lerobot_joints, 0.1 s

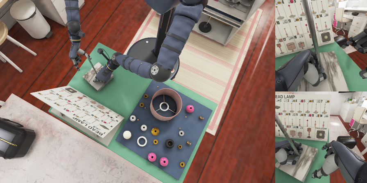R joints 67 33 -109 79 55 -8 71, 571 -48 69, -13 56 -82, 97 23 0, 59, tips 15 -4 125, 15 97 125, 6 43 75, -10 41 66, -22 39 59. L joints 59 27 -110 90 3 -54 144, 545 53 26, 21 -45 -87, -91 -42 0, 5, tips 19 -33 107, 18 -61 107, 7 -44 71, -10 -40 63, -21 -40 57. Torso joints 739. Base. Camera 602 554 1081, -18 -24 -95, -80 60 0
{"right_j1.pos": 67.5, "right_j2.pos": 32.9, "right_j3.pos": -109.4, "right_j4.pos": 78.9, "right_j5.pos": 54.7, "right_j6.pos": -7.5, "right_j7.pos": 71.3, "right_grip.pos": 62, "right_thumb_x.pos": 15.0, "right_thumb_y.pos": -4.0, "right_thumb_z.pos": 124.8, "right_index_x.pos": 15.1, "right_index_y.pos": 97.4, "right_index_z.pos": 125.4, "right_middle_x.pos": 6.2, "right_middle_y.pos": 43.4, "right_middle_z.pos": 74.6, "right_ring_x.pos": -9.8, "right_ring_y.pos": 40.7, "right_ring_z.pos": 66.2, "right_little_x.pos": -21.6, "right_little_y.pos": 39.2, "right_little_z.pos": 59.2, "left_j1.pos": 59.5, "left_j2.pos": 27.4, "left_j3.pos": -109.5, "left_j4.pos": 90.1, "left_j5.pos": 2.7, "left_j6.pos": -54.0, "left_j7.pos": 143.7, "left_grip.pos": 5, "left_thumb_x.pos": 19.2, "left_thumb_y.pos": -32.9, "left_thumb_z.pos": 106.5, "left_index_x.pos": 18.1, "left_index_y.pos": -61.5, "left_index_z.pos": 107.5, "left_middle_x.pos": 6.6, "left_middle_y.pos": -43.6, "left_middle_z.pos": 70.9, "left_ring_x.pos": -9.7, "left_ring_y.pos": -40.2, "left_ring_z.pos": 62.9, "left_little_x.pos": -20.9, "left_little_y.pos": -39.5, "left_little_z.pos": 56.8, "t1.pos": 738.9, "forward.pos": 0.0, "left.pos": 0.0, "turn_left.pos": 0.0}

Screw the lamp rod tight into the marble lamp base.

{"right_j1.pos": 67.5, "right_j2.pos": 33.0, "right_j3.pos": -109.4, "right_j4.pos": 79.0, "right_j5.pos": 54.7, "right_j6.pos": -7.6, "right_j7.pos": 71.3, "right_grip.pos": 62, "right_thumb_x.pos": 14.9, "right_thumb_y.pos": -4.0, "right_thumb_z.pos": 124.8, "right_index_x.pos": 15.2, "right_index_y.pos": 96.9, "right_index_z.pos": 125.0, "right_middle_x.pos": 6.2, "right_middle_y.pos": 43.4, "right_middle_z.pos": 74.7, "right_ring_x.pos": -9.8, "right_ring_y.pos": 40.7, "right_ring_z.pos": 66.4, "right_little_x.pos": -21.4, "right_little_y.pos": 39.2, "right_little_z.pos": 59.2, "left_j1.pos": 61.6, "left_j2.pos": 29.0, "left_j3.pos": -111.9, "left_j4.pos": 89.8, "left_j5.pos": 1.7, "left_j6.pos": -45.7, "left_j7.pos": 140.5, "left_grip.pos": 0, "left_thumb_x.pos": 18.0, "left_thumb_y.pos": -43.7, "left_thumb_z.pos": 100.3, "left_index_x.pos": 20.0, "left_index_y.pos": -51.0, "left_index_z.pos": 102.7, "left_middle_x.pos": 6.6, "left_middle_y.pos": -43.6, "left_middle_z.pos": 68.5, "left_ring_x.pos": -9.7, "left_ring_y.pos": -40.2, "left_ring_z.pos": 60.6, "left_little_x.pos": -20.4, "left_little_y.pos": -39.5, "left_little_z.pos": 54.9, "t1.pos": 738.7, "forward.pos": 0.0, "left.pos": 0.0, "turn_left.pos": 0.0}
